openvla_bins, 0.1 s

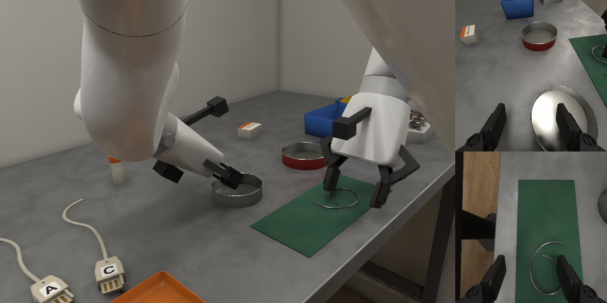R 204 60 572, -28 96 5, -68 -24 69, 74. L -15 35 654, 60 41 68, 60 32 -73, 74. Camera 311, -5 -93 -37

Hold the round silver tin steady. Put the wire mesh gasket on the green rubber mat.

128 128 128 128 128 128 255 128 128 128 128 128 128 254
